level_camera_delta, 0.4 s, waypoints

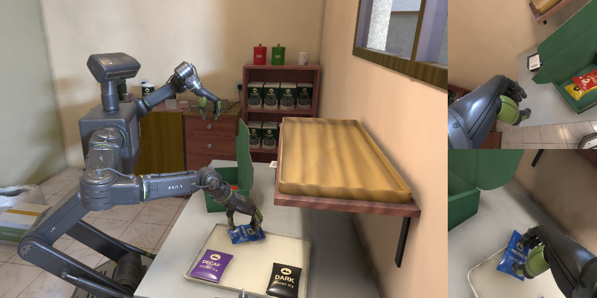R 60 591 921, 3 99 11, 98 -5 20, 48, tips 15 16 124, 21 78 125, 4 78 125, -12 79 122, -27 81 109. L -60 354 1391, 0 100 0, -99 0 -11, 23, tips 15 -28 125, 21 -66 125, 4 -66 125, -12 -67 122, -27 -69 109. Base. Camera 636, 0 34 94, 100 0 0

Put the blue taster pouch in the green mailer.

R503509492500495500499t500500500i500500500m500500500r500500500l500500500 L500500500500500500499t500500500i500500500m500500500r500499500l500500500 B500500500
